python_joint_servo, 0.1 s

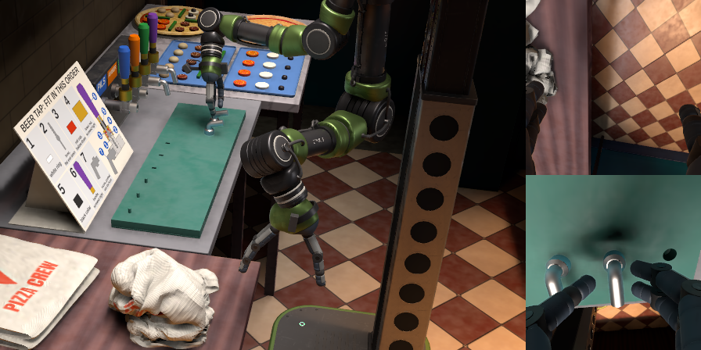R joints 20 9 81 37 -107 79, 473 -299 54, -11 0 -99, 0 -100 0, 34, tips 0 -26 146, 12 25 147, -12 25 147. L joints 60 -12 115 -36 -110 -66, 183 516 111, 10 17 -98, -100 -1 -10, 126, tips 0 75 145, 12 -74 147, -12 -74 147. Torso joints 756. Base. Camera 107 1697 994, 9 -86 -50, -99 -14 6
right.servo_j([0.344, 0.164, 1.415, 0.652, -1.871, 1.373])
right.gripper.move(0.034)
right.move_thumb(0.000, -0.026, 0.146)
right.move_index(0.012, 0.025, 0.147)
right.move_middle(-0.012, 0.025, 0.147)
left.servo_j([1.042, -0.218, 2.004, -0.628, -1.926, -1.148])
left.gripper.move(0.126)
left.move_thumb(0.000, 0.075, 0.145)
left.move_index(0.012, -0.074, 0.147)
left.move_middle(-0.012, -0.074, 0.147)
torso.move(0.756)
base.move(0.000, 0.000, 0.000)

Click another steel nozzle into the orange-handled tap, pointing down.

right.servo_j([0.345, 0.174, 1.342, 0.640, -1.820, 1.332])
